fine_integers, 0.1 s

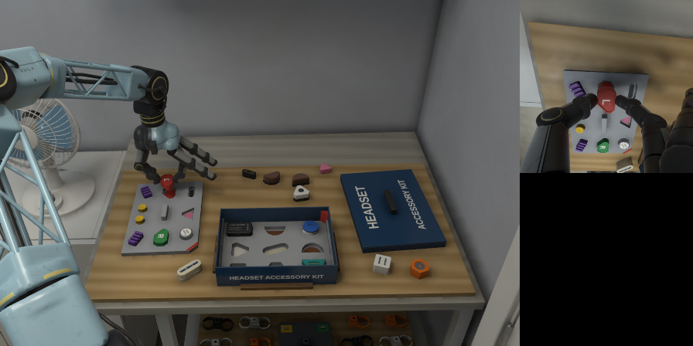R 800 -114 83, 0 -3 -100, -19 -98 3, 29, tips 0 -27 176, 30 126 155, 0 25 180, -30 126 155. Base. Camera -302 -151 943, 77 -15 -63, -22 -98 -3
80048,-11380,8326,30977,-2962,-17,2885,0,-2724,17613,3034,12640,15530,0,2491,17955,-3034,12650,15530,0,0,0

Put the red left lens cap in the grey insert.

80114,-11487,6514,30987,-2967,-11,1402,0,-1991,17420,3034,12586,15583,0,1313,17584,-3034,12724,15453,13,-1,1
